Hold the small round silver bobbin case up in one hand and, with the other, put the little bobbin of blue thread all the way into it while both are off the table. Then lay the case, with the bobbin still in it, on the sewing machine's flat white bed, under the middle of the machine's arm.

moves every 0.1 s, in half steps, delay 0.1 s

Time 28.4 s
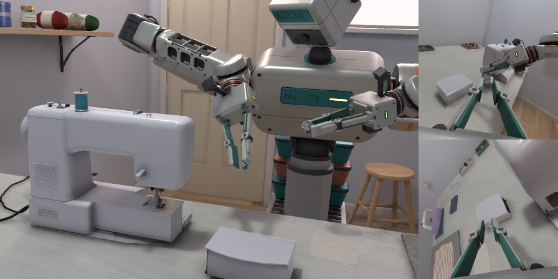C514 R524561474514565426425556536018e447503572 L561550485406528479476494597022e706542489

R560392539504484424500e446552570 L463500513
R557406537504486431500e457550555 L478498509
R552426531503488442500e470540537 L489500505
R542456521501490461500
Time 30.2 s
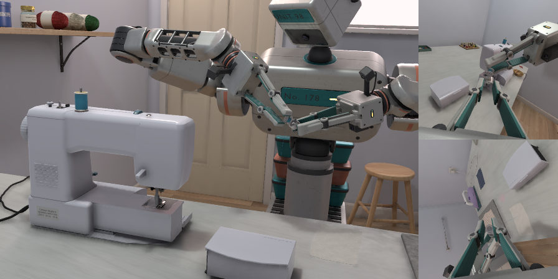C514 R544543485550552431456584532018e441510578 L556550487406527479476494597022e700543486

R510506503
R506504502
R504504501
R502506501
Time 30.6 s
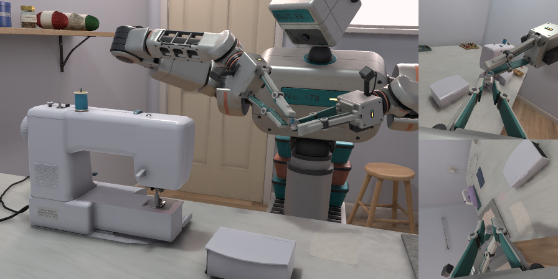C514 R545544485550552431456584532018e442510577 L556550487406527479476494597022e700543486

R500506503
R500508503
R499506502499498502500
R502504501500494510500
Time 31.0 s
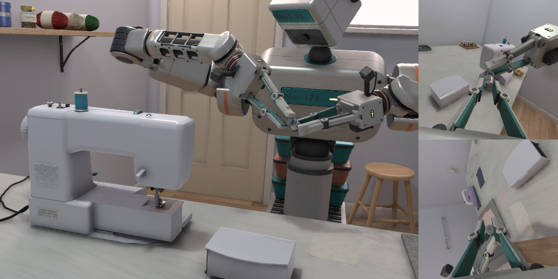C514 R545544486550552431456584532018e441510577 L556550487406528479476494597022e700543486

R503500500501490523500e518464489
R507496498502488531500
R508494499502488534500
R507496498501490528500
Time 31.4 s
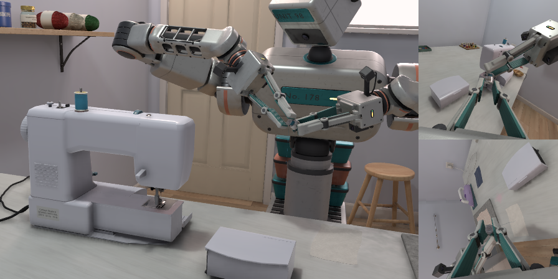C514 R546544486546559434443577529018e445504575 L556549487406527479476494597022e700543486

R505496496500494520500
R505496496499496514500
R506496499499496512500
R506498499 L500500500500502500500
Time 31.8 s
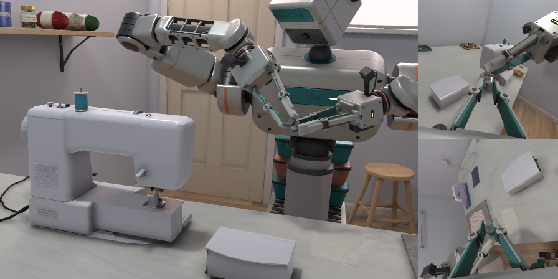C514 R547544485542564436434570527018e448500573 L556549487406527478476494597022e700543486

R504500501
hold
L499500502
hold
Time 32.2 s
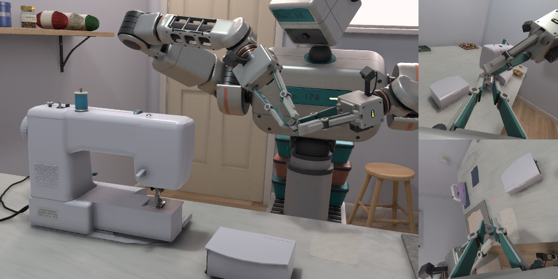C514 R547544485541565436433569527018e449499573 L556549487406527479477494597022e700543486

hold
hold
R501500498500500500512
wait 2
R500502500
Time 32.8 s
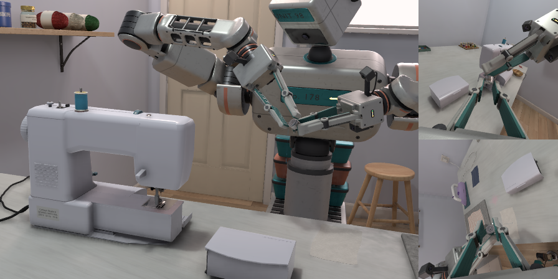C514 R548544485541565436433569527031e449499572 L556549487406527479477494597022e700543486

hold
hold
hold
hold
hold
